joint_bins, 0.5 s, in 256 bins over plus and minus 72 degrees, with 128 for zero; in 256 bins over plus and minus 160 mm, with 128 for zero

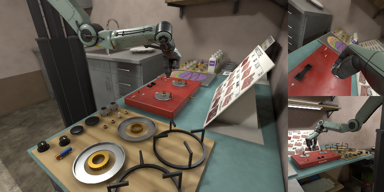R joints -61 32 65 39 -86 -72, 256 591 121, -6 1 -100, -69 72 5, 0, tips 20 46 148, 22 67 150, 8 54 76, -14 52 68. Torso joints 755. Base. Camera 1005 258 373, -88 21 -43, 26 97 -4

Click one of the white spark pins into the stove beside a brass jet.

122 141 99 131 140 118 0 128 128 128 128 128 128 128 128 128 128 128 128 128 128 128 128
